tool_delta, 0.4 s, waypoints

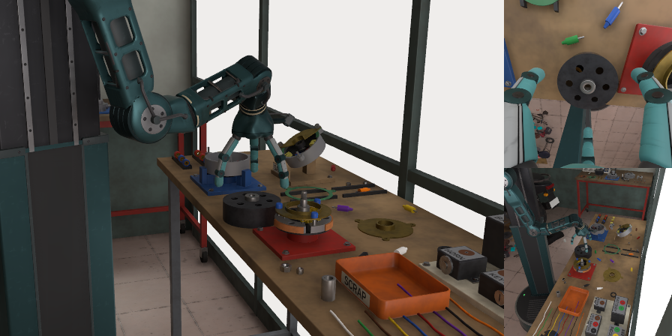R 7 379 1351, 1 100 0, -5 0 -100, 145, tips 0 -81 153, 70 40 153, -70 40 153. Base. Camera 480, 0 26 97, 100 -2 0

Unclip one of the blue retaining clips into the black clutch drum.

R540547460500500526469t500513499i484491500m517490500 B500500500
